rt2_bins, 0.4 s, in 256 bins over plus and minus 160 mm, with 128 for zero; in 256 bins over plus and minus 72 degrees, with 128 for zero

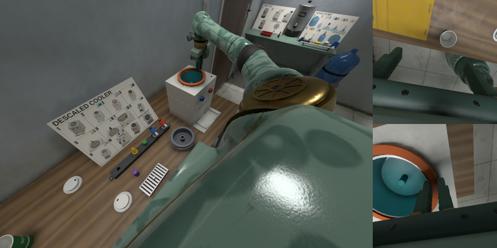R 445 -644 287, 2 -8 -100, -2 -100 8, 12. L 301 414 347, 1 0 -100, 0 -100 0, 110. Base. Camera 90 -59 670, 36 -47 -80, -79 -61 0

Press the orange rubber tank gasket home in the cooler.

0 128 128 125 128 128 128 255 128 128 128 128 128 128 0 128 128 128
